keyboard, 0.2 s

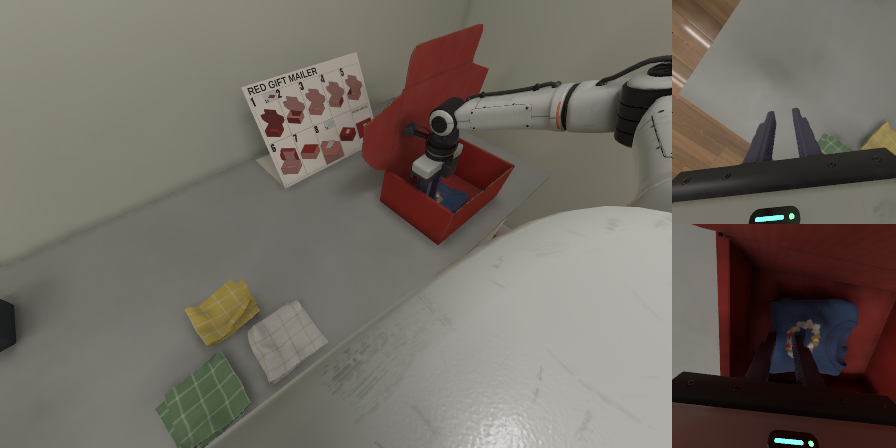R 255 540 543, 9 99 7, 77 -12 63, 29. L -439 443 -53, -6 100 7, 2 -7 100, 28. Base. Head -36 50. Camera 586, 0 77 64, 100 0 0

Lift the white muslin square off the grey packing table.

R> a4 r1 s3 k2 j2
